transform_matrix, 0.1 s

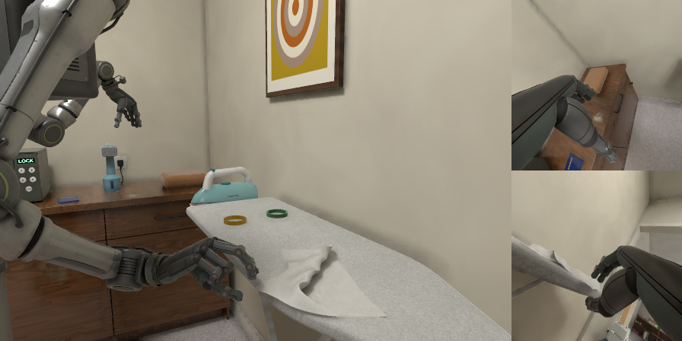R 102 -541 885, 11 -86 -50, 7 -50 86, 41, tips 18 26 148, 28 85 149, 8 85 149, -12 48 79, -25 46 71. L 729 266 1195, 0 0 -100, -100 0 0, 114, tips 18 13 147, 25 -124 148, 5 -124 149, -15 -125 145, -33 -123 122. Camera -483 -795 1205, 92 35 -15, 35 -93 -1
right matrix: 0.991 0.068 0.114 0.102 0.133 -0.497 -0.857 -0.541 -0.002 0.865 -0.502 0.885; gripper: 0.041; thumb: 0.018 0.026 0.148; index: 0.028 0.085 0.149; middle: 0.008 0.085 0.149; ring: -0.012 0.048 0.079; little: -0.025 0.046 0.071
left matrix: 0.000 -1.000 -0.002 0.729 -1.000 0.000 0.001 0.266 -0.001 0.002 -1.000 1.195; gripper: 0.114; thumb: 0.018 0.013 0.147; index: 0.025 -0.124 0.148; middle: 0.005 -0.124 0.149; ring: -0.015 -0.125 0.145; little: -0.033 -0.123 0.122

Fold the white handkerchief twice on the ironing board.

right matrix: 0.991 0.069 0.114 0.101 0.133 -0.497 -0.857 -0.545 -0.002 0.865 -0.502 0.885; index: 0.028 0.086 0.150
left matrix: 0.000 -1.000 -0.001 0.729 -1.000 0.000 0.001 0.266 -0.001 0.001 -1.000 1.195
